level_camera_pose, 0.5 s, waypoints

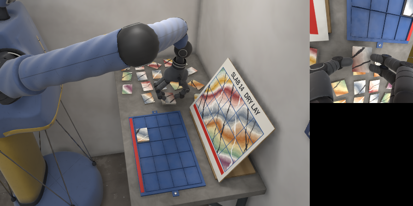R 57 918 1071, -20 98 -4, -96 -20 -19, 41, tips 0 -33 159, 15 31 160, -15 31 160. Base. Camera 1810, -1 66 75, 100 1 0
R514730518480598496404480481041t500500500i500500500m500500500 B500500500

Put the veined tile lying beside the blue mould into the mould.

R486729492491600499402491482026t500508497i500494498m500494498
